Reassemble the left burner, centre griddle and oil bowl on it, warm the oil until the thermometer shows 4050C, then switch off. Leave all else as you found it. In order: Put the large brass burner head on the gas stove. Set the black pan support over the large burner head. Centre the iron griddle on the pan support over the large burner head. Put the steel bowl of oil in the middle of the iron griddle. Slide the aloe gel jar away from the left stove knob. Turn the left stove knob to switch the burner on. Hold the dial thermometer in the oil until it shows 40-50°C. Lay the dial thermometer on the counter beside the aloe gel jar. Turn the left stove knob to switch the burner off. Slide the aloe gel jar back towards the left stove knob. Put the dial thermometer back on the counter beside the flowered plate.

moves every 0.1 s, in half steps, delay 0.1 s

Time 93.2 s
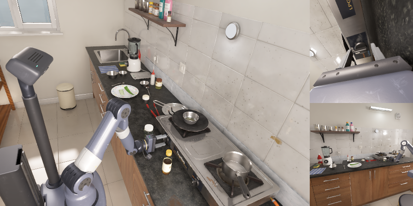C531 R535714493592500539500600500056e466634452

R500498498500500500460
R498498498500500500460
R498500498500500500461
hold
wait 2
R498500498464500485500
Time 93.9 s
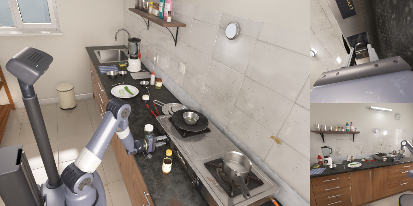C531 R535714493592500539500600500038e466634451

R498500498426500469500
R498502498411498461500
R498502498409498461500
R498502498410498463500
R498502498410498463500
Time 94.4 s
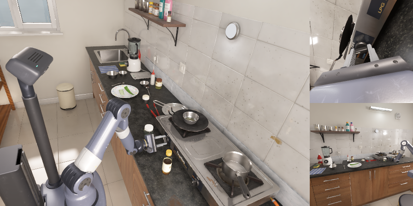C531 R535714493592500539529568432038e466634452

R498502498410498463500
R498502498416498466500
R499502496435498473500
R499502496460498484500
R499502496479498493500
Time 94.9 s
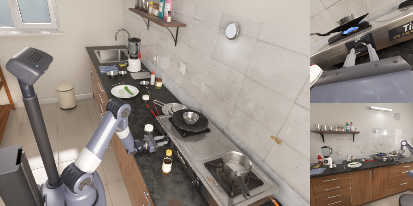C531 R535714493592499538538506408038e466634452

hold
hold
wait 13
R499502496462498484500
R499500496426498469500
R499500496410498463500
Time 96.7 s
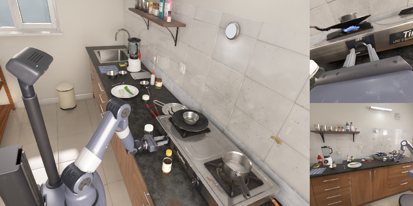C531 R535714493592499538537479410038e466634452

R499500496410496463500
R499500496408496463500
R499500496410496465500
R499500496433496474500
R499500496458496486500
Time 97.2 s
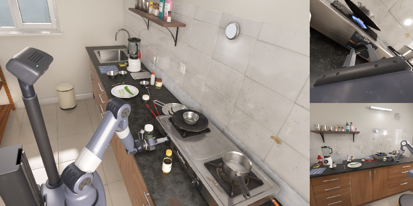C531 R535714493593499538519415451038e466634452

R499500496479498493500
R499500496492498499520
hold
hold
hold
